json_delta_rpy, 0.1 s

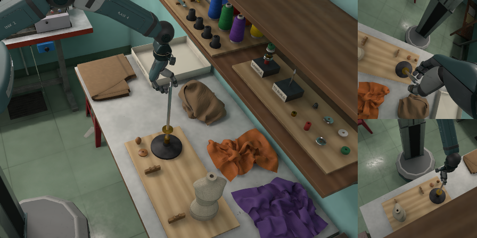R 698 0 380, 59 -12 -80, -78 16 -60, 28, tips 16 25 124, 24 68 125, 6 68 125. Camera 410 -994 1317, 22 65 -73, 97 -25 7

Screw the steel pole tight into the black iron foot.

{"arm": {"position": {"x": 0.1, "y": 0.5, "z": -0.5}, "grip": 0.21, "thumb": {"thumb_x": 0.0, "thumb_y": 1.9, "thumb_z": 0.0}, "index": {"index_x": 0.0, "index_y": -2.5, "index_z": 0.0}, "middle": {"middle_x": 0.0, "middle_y": -2.5, "middle_z": 0.0}}}
